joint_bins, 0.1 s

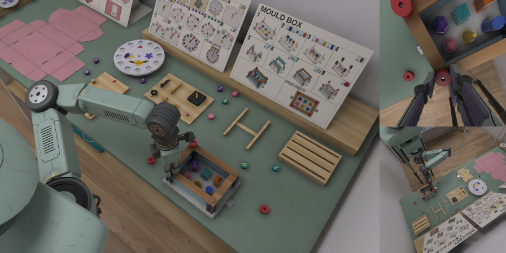R joints -55 97 72 138 72 97 -47, 523 -77 100, 0 0 -100, -61 -79 0, 25. Torso joints 618. Base. Camera 133 -368 987, 51 28 -81, 48 -88 0

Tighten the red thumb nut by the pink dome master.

129 124 127 128 130 132 170 1 128 128 128 128
